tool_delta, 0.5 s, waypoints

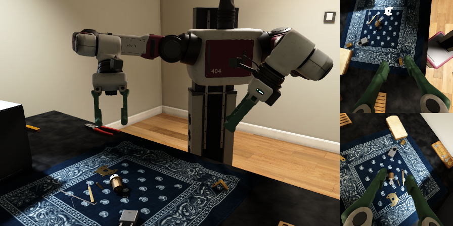R -149 237 695, 10 79 -61, -99 0 -16, 46. L 150 235 669, -53 84 16, 29 0 96, 38. Camera 427, 0 30 95, 100 1 0

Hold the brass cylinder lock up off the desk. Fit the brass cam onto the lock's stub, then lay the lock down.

R426500594500500500500 L435500601
